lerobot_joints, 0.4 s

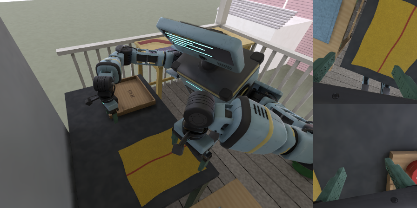R joints 135 38 -95 88 -81 91 -131, 582 -218 87, 0 1 -100, 0 -100 -1, 75. L joints 154 42 -97 97 -66 101 -124, 503 221 225, 0 0 -100, 0 -100 0, 110. Torso joints 298. Base. Camera 761 370 706, -46 -57 -68, -78 62 1
{"right_j1.pos": 134.8, "right_j2.pos": 38.0, "right_j3.pos": -95.5, "right_j4.pos": 87.5, "right_j5.pos": -81.5, "right_j6.pos": 91.1, "right_j7.pos": -130.9, "right_grip.pos": 69, "left_j1.pos": 154.3, "left_j2.pos": 42.3, "left_j3.pos": -96.6, "left_j4.pos": 97.4, "left_j5.pos": -65.9, "left_j6.pos": 100.8, "left_j7.pos": -123.9, "left_grip.pos": 100, "t1.pos": 297.9, "forward.pos": 0.0, "left.pos": 0.0, "turn_left.pos": 0.0}

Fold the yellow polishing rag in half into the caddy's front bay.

{"right_j1.pos": 134.8, "right_j2.pos": 38.1, "right_j3.pos": -95.5, "right_j4.pos": 87.6, "right_j5.pos": -81.5, "right_j6.pos": 91.0, "right_j7.pos": -130.9, "right_grip.pos": 69, "left_j1.pos": 154.3, "left_j2.pos": 42.3, "left_j3.pos": -96.6, "left_j4.pos": 97.3, "left_j5.pos": -65.9, "left_j6.pos": 100.9, "left_j7.pos": -123.8, "left_grip.pos": 100, "t1.pos": 297.9, "forward.pos": 0.0, "left.pos": 0.0, "turn_left.pos": 3.3}
